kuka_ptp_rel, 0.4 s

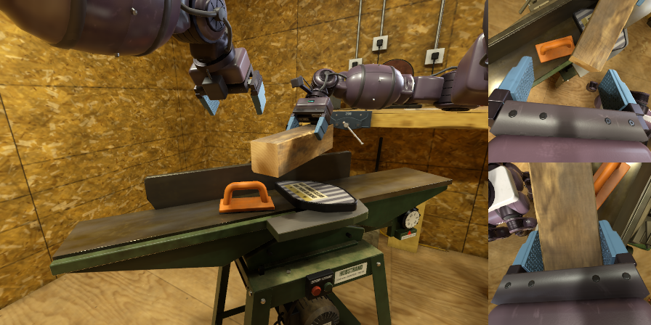R joints 3 80 19 115 -63 76 -60, 501 -401 200, 10 64 -76, 99 -16 0, 74. L joints 106 37 -71 107 -98 50 17, 569 -166 285, 12 -68 -72, -98 -17 0, 94. Torso joints 169. Camera 303 223 290, 52 -81 -26, -85 -53 -4

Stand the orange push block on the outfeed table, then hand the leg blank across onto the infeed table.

R: PTP_REL {A1 -17.72, A2 -10.82, A3 17.22, A4 1.74, A5 -3.54, A6 3.18, A7 -1.45}
R: GRIP(64.2)
L: PTP_REL {A1 -0.46, A2 3.15, A3 0.22, A4 3.42, A5 -2.88, A6 0.70, A7 5.23}
